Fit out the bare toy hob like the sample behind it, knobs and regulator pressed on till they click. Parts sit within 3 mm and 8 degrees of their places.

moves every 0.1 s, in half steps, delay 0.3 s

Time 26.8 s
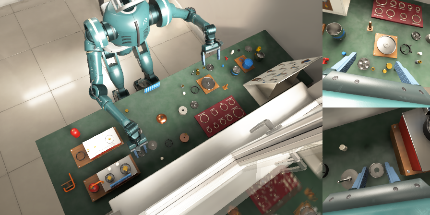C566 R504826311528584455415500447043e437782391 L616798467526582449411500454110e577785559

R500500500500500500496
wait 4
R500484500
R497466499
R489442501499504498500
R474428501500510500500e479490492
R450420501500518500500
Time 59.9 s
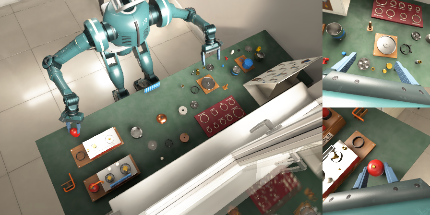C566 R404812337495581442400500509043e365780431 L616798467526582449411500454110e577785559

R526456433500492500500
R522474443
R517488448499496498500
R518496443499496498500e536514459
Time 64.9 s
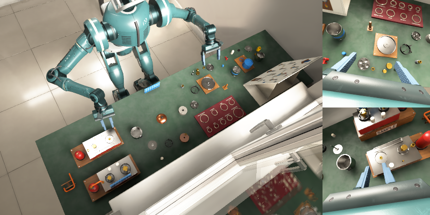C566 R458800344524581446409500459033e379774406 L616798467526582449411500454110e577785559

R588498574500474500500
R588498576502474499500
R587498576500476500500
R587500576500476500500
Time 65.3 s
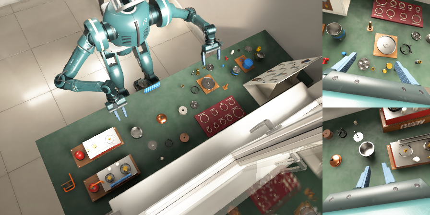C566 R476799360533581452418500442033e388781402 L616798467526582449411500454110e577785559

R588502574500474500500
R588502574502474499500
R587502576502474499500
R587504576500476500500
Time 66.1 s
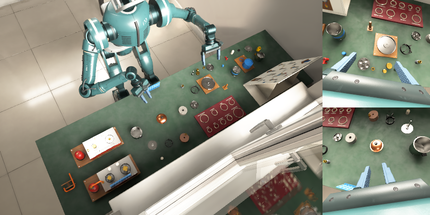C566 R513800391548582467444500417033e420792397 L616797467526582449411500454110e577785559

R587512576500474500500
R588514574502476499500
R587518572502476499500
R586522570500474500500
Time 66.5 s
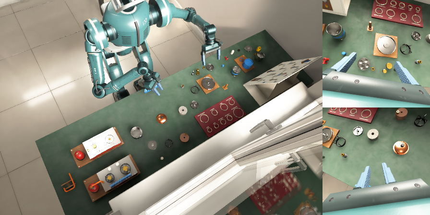C566 R531802407553582477460499408033e438795399 L616797467526582449411500454110e577785559

R583526569500474500500
R576530559500478500500
R564532547502482499500
R546528532501486497500
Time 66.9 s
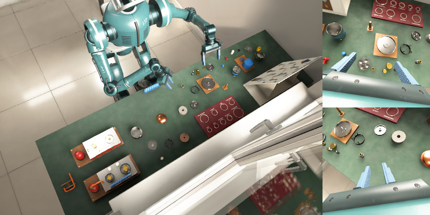C566 R549806422555582487477500403033e454794404 L616797467526582449411500454110e577785559

R530520521501490497500
R513510509
R504504503
hold
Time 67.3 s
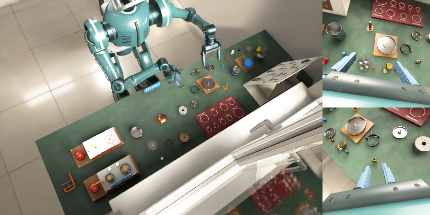C566 R561812431557582494489500401033e464794409 L616798467526582449411500454110e577785559

hold
hold
hold
hold
R500500500
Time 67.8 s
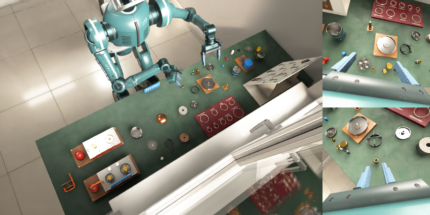C566 R562813432558582495491500400033e465794410 L616798467526582449411500454110e577785559

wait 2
R508512498
R517524499
R523534498
R528536498
R525534497
R520528500
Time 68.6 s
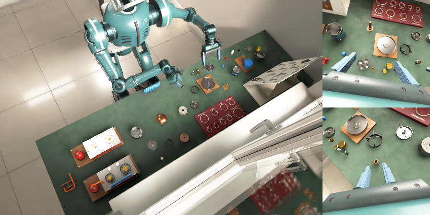C566 R565816432557582495491500400033e465794411 L616798467526582449411500454110e577785559

R515524499
R515520499500500500500
R508512498
hold
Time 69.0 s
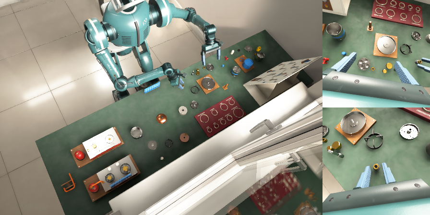C566 R569823431557582495491500400033e467795414 L616798467526582449411500454110e577785559

R500500500
hold
R500500500500500500467
hold
hold
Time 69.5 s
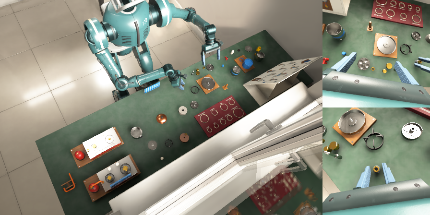C566 R571825431557582495491500400033e468795415 L616798467526582449411500454110e577785559

hold
hold
hold
hold
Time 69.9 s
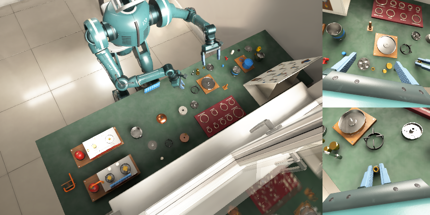C566 R571825431557582495491500400019e468795415 L616798467526582449411500454110e577785559

hold
R499486498e502500504
R496468495
R485450487500502500500
R470440474500506500500
R449436458500514500500
R434438445500518500500
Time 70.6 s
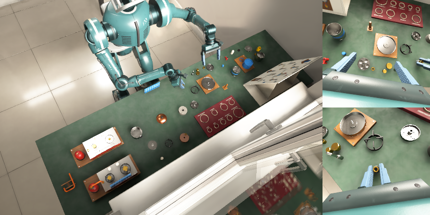C566 R570821430557582495490500400019e468794414 L616797467526582449411500454110e577785559

R426446436501520502500
R422454433501522502500
R419460430500522500500
R418466428498522501500e440500471
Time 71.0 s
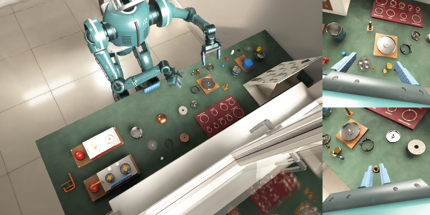C566 R561809423557582490482500402019e463792408 L616798467526582449411500454110e577785559

R416470429501520502500
R416474429501520502500
R415476427500522500500
R415478427500522500500
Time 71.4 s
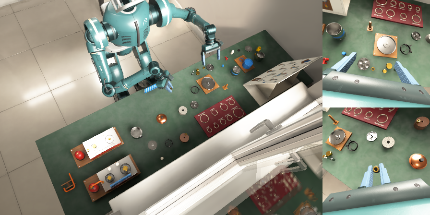C566 R544800408555582481467500405019e451791400 L616798467526582449411500454110e577785559

R415480427500522500500
R415482427498520501500
R413484428499520503500e427490495
R413486428501522502500
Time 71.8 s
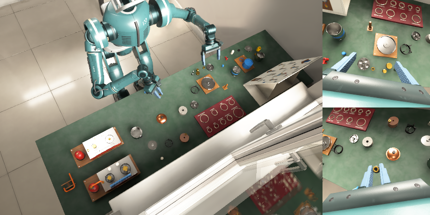C566 R526795394551582474453501411019e436790395 L616798467526582449411500454110e577785559

R413488428500522500500
R412488426500520500500
R412488426500520500500
R414490425500522500500
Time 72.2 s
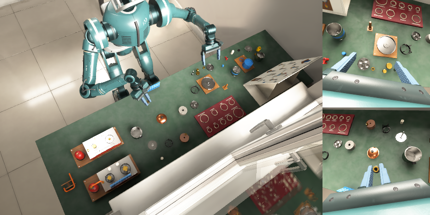C566 R508791378546582466441500420019e420788394 L616797467526582449411500454110e577785559

R413494428500522500500
R413494428500522500500
R412496426500522500500
R412496426500520500500e449482518
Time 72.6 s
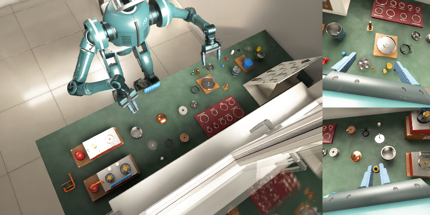C566 R490789363541582460429500429019e404783395 L616798467526582449411500454110e577785559

R411498427500520500500e453480518
R411500427499522503500
R413502428499522503500
R413504428500520500500
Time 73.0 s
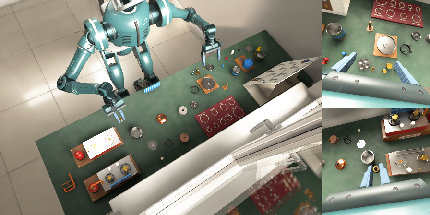C566 R472788348535582454419501441019e391778398 L616798467526582449411500454110e577785559

R411506429500520500500
R411508429500522500500
R413512428498522501500
R411516429498522501500
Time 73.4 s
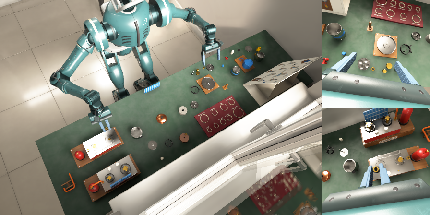C566 R453788333527582450411500453019e383774401 L616798467526582449411500454110e577785559

R412522431500522500500
R416526433500520500500
R427532439498518501500
R441536450498516501500
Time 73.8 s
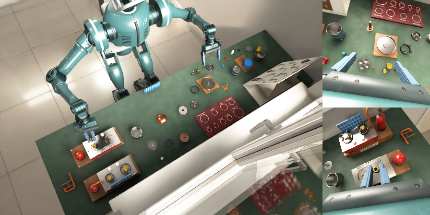C566 R434791318519582446405500468019e380771403 L616798467526582449411500454110e577785559

R463534469500512500500e514514496
R480526485500506500500e509514500
R493514494
R497506499
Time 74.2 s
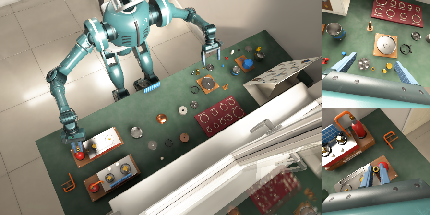C566 R419797305511582444402500480019e381771402 L616798467526582449411500454110e577785559

hold
R500500500
hold
hold
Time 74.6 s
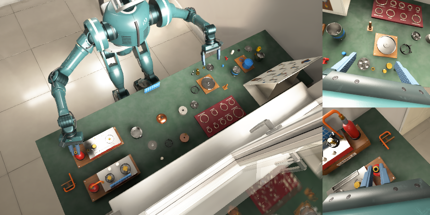C566 R416801303510582443401500483019e382773402 L616798467526582449411500454110e577785559

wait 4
R502502499
R500504500
R500508500
R500510500
R500514500
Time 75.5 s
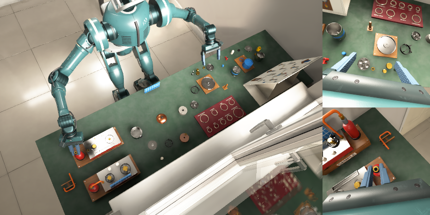C566 R416801303510582444401500483019e382773402 L616798467526582449411500454110e577785559

R500514500
R500514500
hold
R500504500
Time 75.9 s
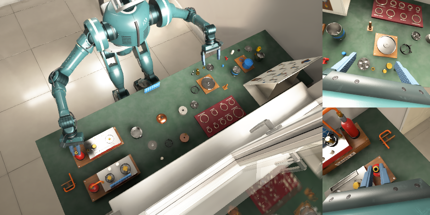C566 R416803303510582444401500483019e382774402 L616798467526582449411500454110e577785559

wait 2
R500508500
R500514500
R500522500
R500528500
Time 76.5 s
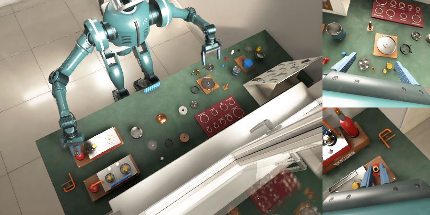C566 R416805303510582443401500483019e382774402 L616798467526582449411500454110e577785559

R500534500
R500538500
R500540500
hold
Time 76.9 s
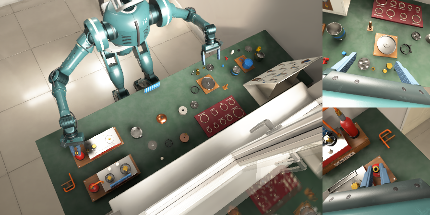C566 R416805303510581442401500483019e382774403 L616798468526582449411500454110e577785559

hold
R500532500
R500524500
R500514500
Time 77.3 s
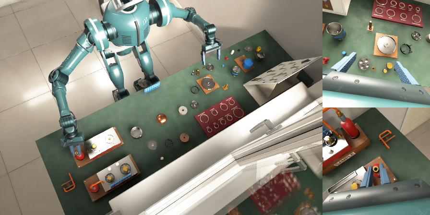C566 R416805303510580441401500483019e382775403 L616798468526582449411500454110e577785559

R500506500
R500496500
R501490502
R500490500
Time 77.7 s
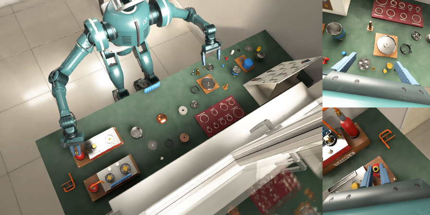C566 R416805303510581442401500483019e382774403 L616798468526582449411500454110e577785559

R500494500
hold
hold
hold
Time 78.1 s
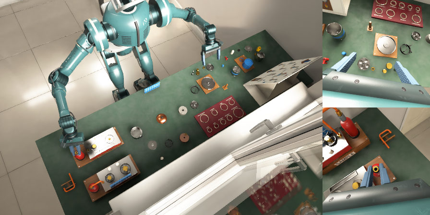C566 R416804303510582444401500483019e382774402 L616797467526582449411500454110e577785559

hold
hold
R500506500
R498510501
R498510501
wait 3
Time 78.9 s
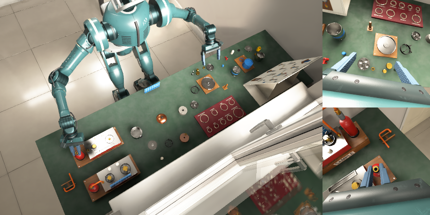C566 R416805304510582443401500483019e382774403 L616797467526582449411500454110e577785559

R500502500500500500510
hold
hold
hold
R500496500 L498500501
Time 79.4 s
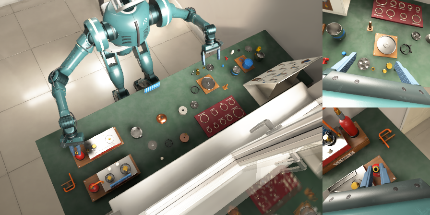C566 R416805304510582443401500483028e382774403 L616798467526582449411500454110e577785559

R500488504 L489504501
R500476509 L480510500500502500460
R494468520 L474516501500508500460
R488466530500496500500 L473518499500518500460
R486472535500484500500 L472522498500526500460
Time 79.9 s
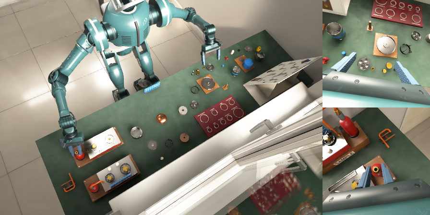C566 R416804304510582443401500483029e382773403 L615798467526582449411500454110e576785560

R487482537500474500500 L472524498503532501460
R487488539500468500500e458472533 L471526500503534501460
R487490539500468500500 L471524500501534502465
R490494536500470500500 L471524498500534500500
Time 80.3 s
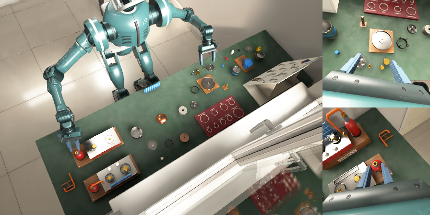C566 R414798309513582444402500479029e375769406 L610802467520582446406500465080e573787561

R491498528500474500500 L472524498502534499500
R492504521502482499500 L475524498503530501500
R493506514502490499500 L480520496503524501500
R496504506501494502500 L486514498500518500500
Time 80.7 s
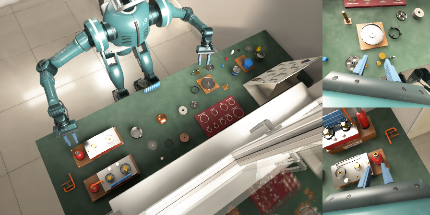C566 R412795317525581448410500457029e368764413 L604807467507583444401500488044e572788563

L492508497500512500500
R500502500500500500500 L496504500500506500500
hold
L500500500
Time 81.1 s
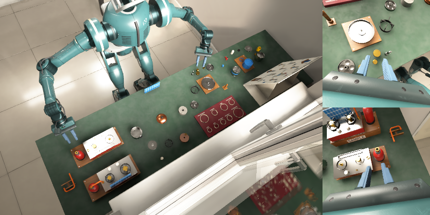C566 R410796320529582451414500448029e367766416 L599811467496583445400500508036e572787563

hold
hold
hold
hold
hold
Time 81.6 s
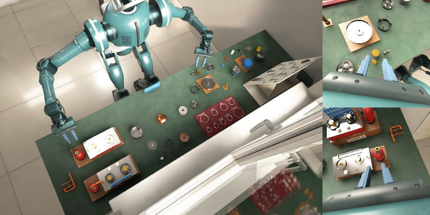C566 R410796320530582451414500449029e367766416 L599812467495583445400500509036e572787563

hold
L498510492
L498520481
L499530474
L500534471
L499534474
L499528478
L499524483
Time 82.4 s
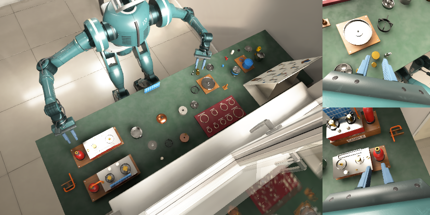C566 R410796320530582451414500449029e367766416 L599815463495584445400500509036e573787561

L498518486
L498512492
hold
hold
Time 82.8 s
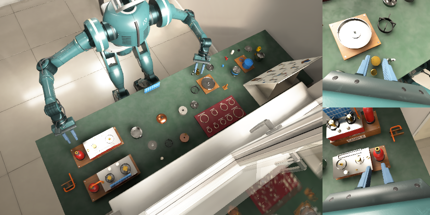C566 R410796320530582451414500449029e367766416 L599822458495584445400500509036e574790558

hold
L500500500500500500489
hold
hold
hold
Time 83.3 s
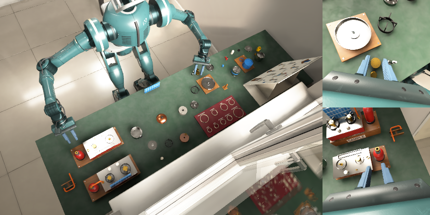C566 R410796320530582451414500449029e367766416 L599823458495584445400500509036e574790557

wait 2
L500484500500500500497
L497466499500500500497
L493440494500502500497
L487422491500504500497
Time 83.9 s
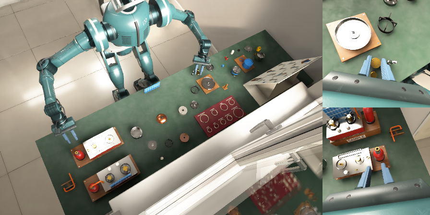C566 R410796320530582451414500449029e367766416 L599823458495584445400500509028e574790557

L475408479500506500497
L461404468500510500497
L445412457500510500497e548468451
L434422449500510500497e545478437
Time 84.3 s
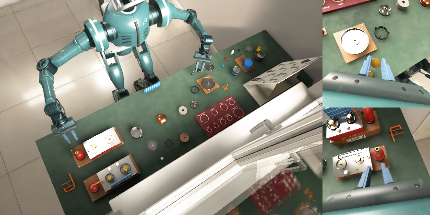C566 R410796320530582451414500449029e367766416 L596810456494584445401500511028e578786556

R500500500 L424438441498510501497e539494418
L417452435498512501497e528510401
L410466432498512501497e515524385
L410474430499510498497e504526377
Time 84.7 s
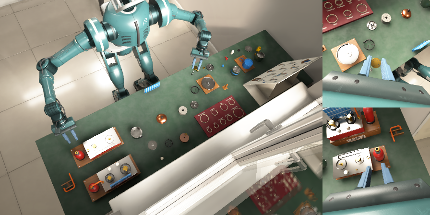C566 R410796320529582451414500449029e367766416 L583791446490584446402500518028e590779542

L409484428500510500497
L407490429498510501497
L408498431498510501500
L408504431498510501500
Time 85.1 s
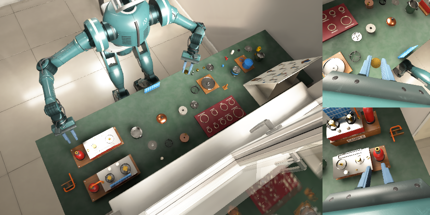C566 R410796320529582451414500449029e367766416 L566786433487584447403500524028e592783524

L408508431500510500497e460516400
L409512432500510500497e451514406
L409516432498510501497
L410518432498510501497
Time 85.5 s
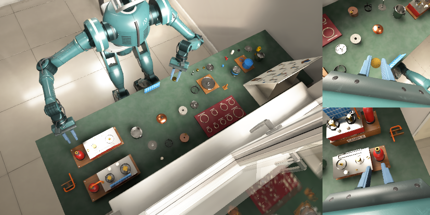C566 R410796320529582451414500449029e367766416 L547786418483584448405500531028e588786500

L410520432498510501497
L410522432500510500497
L411526433500510500497e437502437
L412526435498508501497
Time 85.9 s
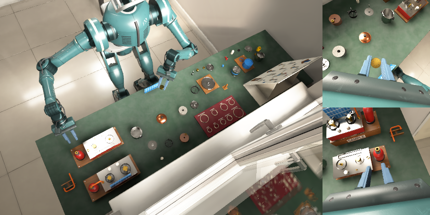C566 R410796320529582451414500449029e367766416 L528790404479584449407500538028e577788482

L419524441499508503497
L432522448499508503497
L451516461
L468512475498504501497
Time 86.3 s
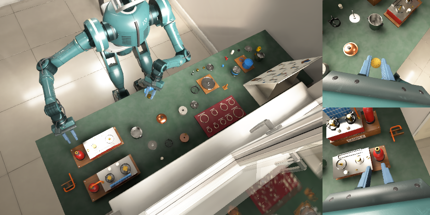C566 R410796320529582451414500449029e367766416 L510796390476584451410500544028e565788468

L485504487500502500497
hold
hold
hold
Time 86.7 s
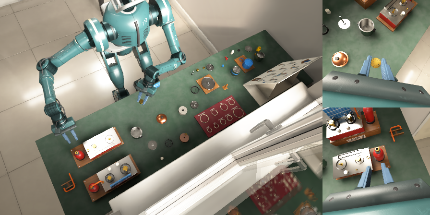C566 R410796320530582451414500449029e367766416 L500799383474584452412500547028e556786461

L503500501498500501497
L500500500498500501497
L500500500500500500497 B501498500
L500500500500500500497 B502494500
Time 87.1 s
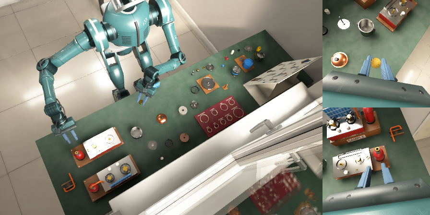C566 R410796320530582451414500449029e367766416 L500799383474584452412500547028e556786461

L500500500500500500497 B503489500
L500500500500500500497 B505484500
L500500500502500499497 B507480500
L499500498502500499497 B508476501
